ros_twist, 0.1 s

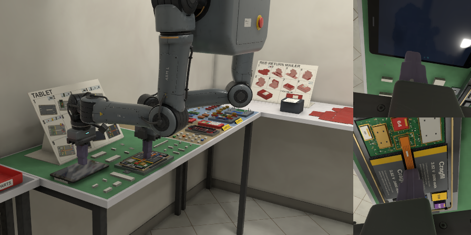R 314 -22 30, 1 0 -100, 100 2 1, 0. L 410 235 62, 0 0 -100, 2 -100 0, 0. Base. Camera -557 1192 583, 50 -83 -26, -85 -53 3

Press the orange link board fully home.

right_twist: {linear: {x: -0.013, y: -0.005, z: -0.037}, angular: {x: 0.00, y: 0.00, z: 0.00}}
right_gripper: {position: 0.000}
left_twist: {linear: {x: 0.000, y: 0.000, z: 0.000}, angular: {x: 0.00, y: 0.00, z: 0.00}}
left_gripper: {position: 0.000}
cmd_vel: {linear: {x: 0.000, y: 0.000}, angular: {z: 0.00}}
